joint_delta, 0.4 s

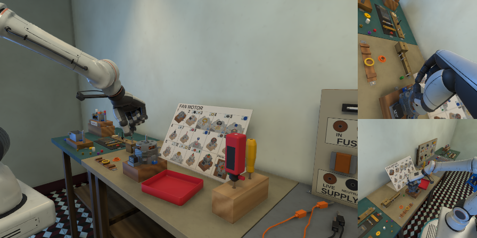R joints 26 -15 133 37 41 -101, 508 -101 153, 17 -15 -97, 88 46 8, 0, tips 25 54 155, 27 77 157, 9 63 97, -14 58 87, -30 57 79. Torso joints 399. Base. Camera -80 -742 366, 81 56 -17, 57 -82 -1

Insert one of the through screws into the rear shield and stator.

R524506504540521447500t500503499i500498499m500500500r500500500l501500500 B500500500
